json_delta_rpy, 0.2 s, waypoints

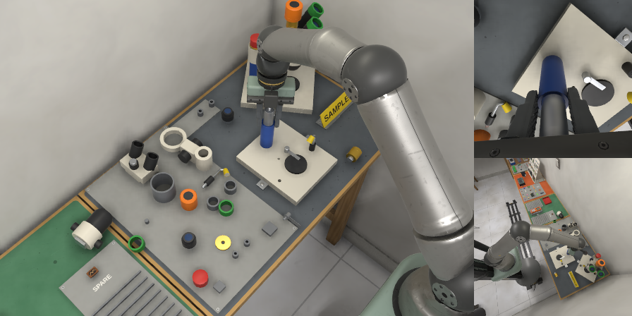R 587 -136 106, -13 16 -98, -77 -64 0, 32. Base. Camera 113 512 1118, 37 -42 -83, -74 -67 1

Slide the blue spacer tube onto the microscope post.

{"arm": {"grip": 0.44}, "base": {"forward": 0.0, "left": 0.1, "turn_left": 0.0}}
